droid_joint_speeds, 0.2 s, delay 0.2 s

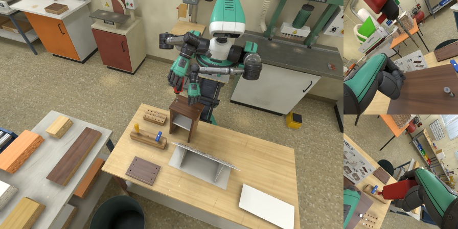R joints 118 26 -79 70 72 -100 34, 567 -149 574, -2 -22 -98, 100 1 -2, 37, tips 13 21 124, 23 78 126, 4 69 125, -12 61 121, -27 66 109. L joints 110 6 -99 93 -126 92 -78, 522 -74 375, 29 7 -95, -92 -24 -30, 0, tips 21 -44 80, 18 -45 123, 6 -44 75, -10 -40 66, -22 -39 60. Torso joints 355. Base. Camera 1235 32 1209, -58 -18 -80, -33 94 3

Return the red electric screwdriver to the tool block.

[0.00, 0.01, 0.00, 0.01, 0.00, 0.00, 0.01, 0.77, 0.000, 0.000, 0.000, 0.000, 0.000, 0.000, 0.000, 0.000, 0.000, 0.000, 0.000, 0.000, 0.000, 0.000, 0.000, 0.00, 0.00, 0.00, 0.01, 0.00, 0.01, 0.00, 1.00, 0.000, 0.000, 0.000, 0.000, 0.000, 0.000, 0.000, 0.000, 0.000, 0.000, 0.000, 0.000, 0.000, 0.000, 0.000, 0.000, 0.039, 0.007, 0.00]
